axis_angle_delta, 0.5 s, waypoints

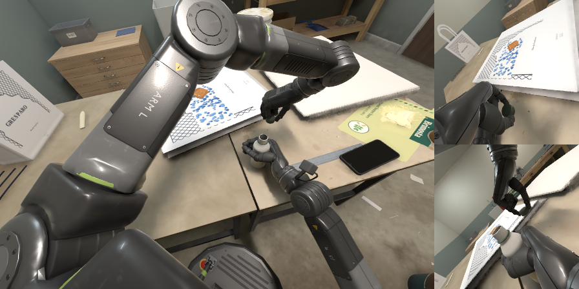R 442 158 827, -14 98 -12, 99 14 0, 0, tips 16 42 120, 21 51 122, 5 36 116, -11 45 117, -28 84 110. L 581 125 850, 0 0 -100, 17 -98 0, 11, tips 15 -31 124, 15 -69 125, 6 -45 62, -10 -43 56, -22 -42 51. Camera 156 43 1238, 48 38 -79, 51 -85 -10

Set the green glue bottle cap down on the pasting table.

right position: 0.0 0.0 -0.1; rotation: 0.75 0.65 0.09 0.3; thumb: 0.2 2.7 -1.3; index: -0.2 -1.8 -0.9; middle: 0.0 -0.5 -0.3; ring: 0.0 -0.2 -0.1; little: 0.0 0.0 0.0
left position: 0.0 0.0 -6.4; rotation: 0.00 0.14 -0.99 0.5; gripper: 0.0; thumb: 0.1 -0.8 -0.2; index: 0.1 0.8 -0.2; middle: 0.0 0.1 0.0; ring: 0.0 0.0 0.0; little: 0.1 0.1 0.0
